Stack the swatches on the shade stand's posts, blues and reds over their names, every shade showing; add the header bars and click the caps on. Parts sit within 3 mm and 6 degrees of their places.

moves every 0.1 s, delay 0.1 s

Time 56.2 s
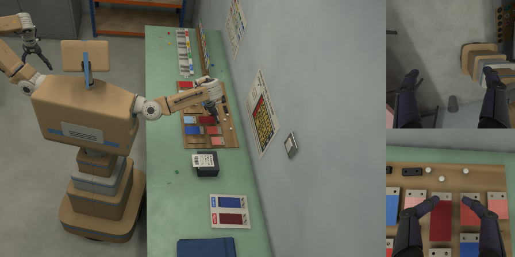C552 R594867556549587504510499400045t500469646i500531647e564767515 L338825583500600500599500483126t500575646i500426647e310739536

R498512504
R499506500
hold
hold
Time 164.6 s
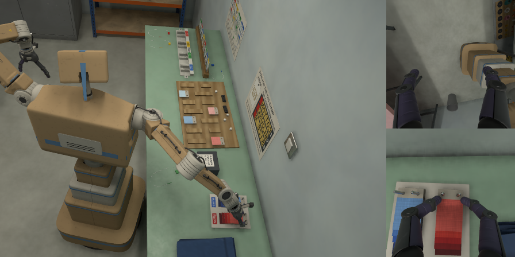C552 R621875403550586501502500400040t500472646i500528646e542780416 L339825568500600500599500484126t500575646i500426647e311740523

Rt500499500
R499497500
R499489500
R499481501
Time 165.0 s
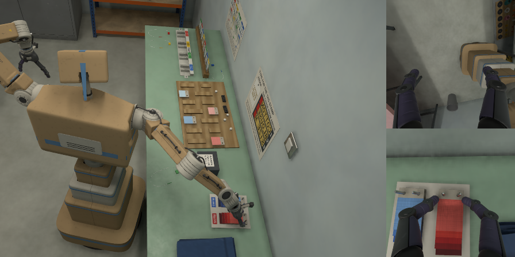C552 R621875404550586501502500400046t500468646i500531646e542780416 L339825568500600500599500484126t500575646i500426647e311740523

R497475510
R494474521500499500500e498468507
R491481537e502466513
R488491548501499500500e504473514
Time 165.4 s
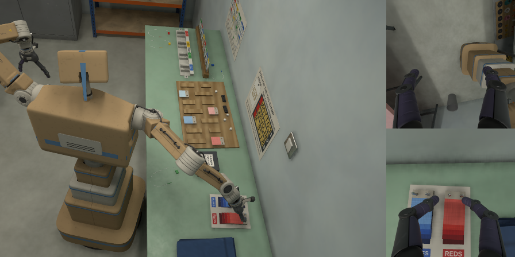C552 R620865408551586501503499400046t500468646i500531646e540770418 L339825568500600500599500484126t500575646i500426647e311740523

R487497552501498500500e505483512
R487499553e506489511
R486499554e508492512
R487499554500498500500e510494513
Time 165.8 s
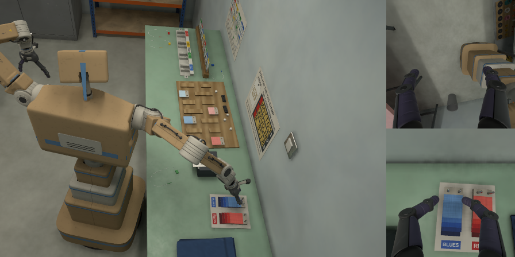C552 R616863431551586502504500400046t500468646i500531646e543761423 L339825568500600500599500484126t500575646i500426647e311740523

R487499553e513496516
R487499553500498501500e515498518
R486499554e517501520
R487499553501499500500
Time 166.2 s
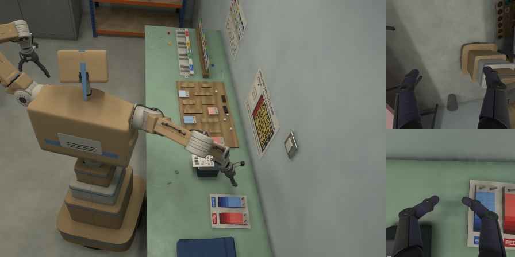C552 R612863454550586503507499400046t500468646i500531646e549759430 L339825568500600500599500484126t500575646i500426647e311740523

R487499552501499500500
R486499553500498500500
R486499553
R487499554500499500500
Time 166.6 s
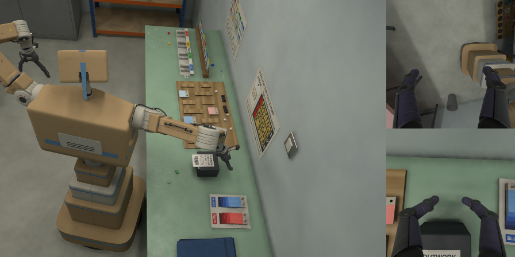C552 R608863475550586504508500400046t500468646i500531646e557761440 L339825568500600500599500484126t500575646i500426647e311740523

R487499552500499500500
R487499552500499500500e519532532
R487502551500498500500
R488506549
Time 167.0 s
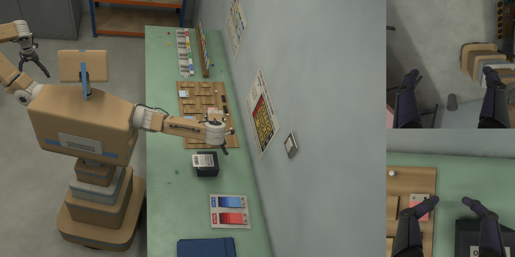C552 R603863502550587505511500401046t500468646i500531646e567771453 L339825568500600500599500484126t500575646i500426647e311740523

R490512538
R492516526
R495516513500499499500
R498512505
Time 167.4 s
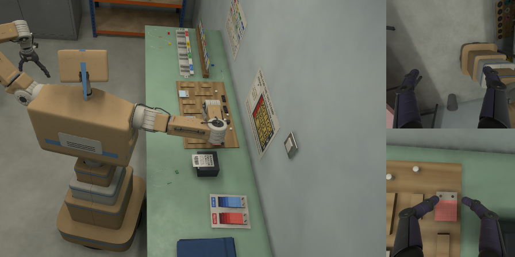C552 R600869519549587506512500401046t500468646i500531646e571786467 L339825568500600500599500484126t500575646i500426647e310740522

R499506500
hold
hold
hold
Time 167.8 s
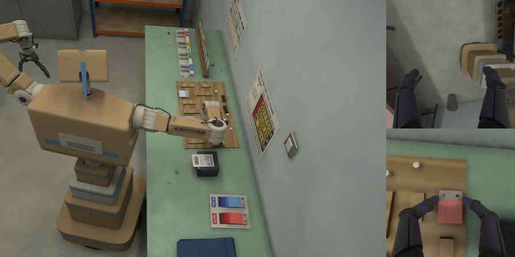C552 R599872521550586506513500401046t500468646i500531647e572789469 L339825568500600500599500484126t500575646i500426647e310740522

hold
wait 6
R499502499
R499505499500501500500
R500505499
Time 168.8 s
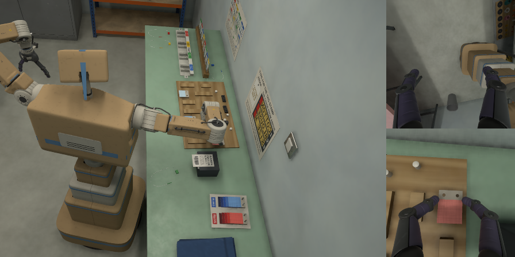C552 R599873520550587506513500401046t500468646i500531647e572789469 L339825568500600500599500484126t500575646i500426647e310740522

R500503499
hold
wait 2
Rt500510500i500495500
hold
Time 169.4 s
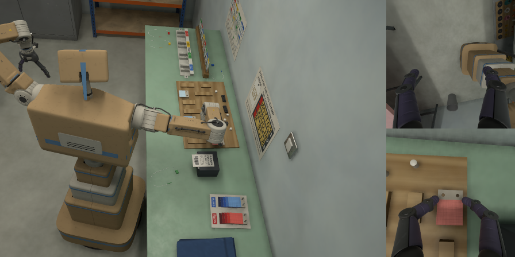C552 R599875520550587506512500401046t500468646i500531646e572790470 L339825568500600500599500484126t500575646i500426647e310740522

Rt500504500i500495500
Rt500501500i500499500
Rt500510496i500483495
Rt500521492i500469488
Rt500529487i500459480
hold
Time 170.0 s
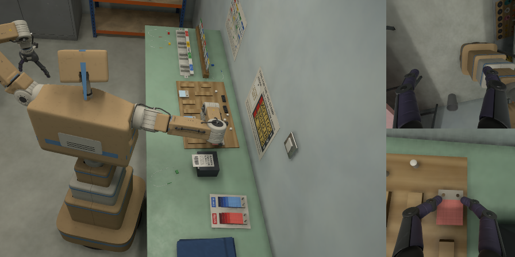C552 R599875520550587506512500401037t500475646i500528647e572790470 L339825568500600500599500484126t500575646i500426647e310740522

R499494499
R499486499
R500476498
R500467496
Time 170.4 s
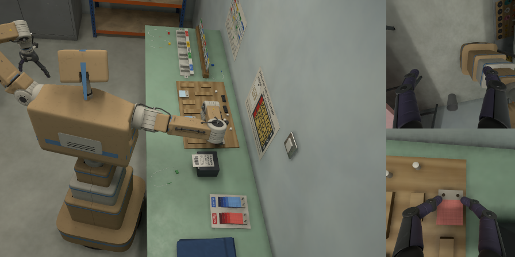C552 R599871520550586506512500401037t500475646i500528647e572789469 L339825568500600500599500484126t500575646i500426647e310740522

R501460491500501500500
R504455482e496471483
R507459471500502500500e491454474
R509469461e483443469
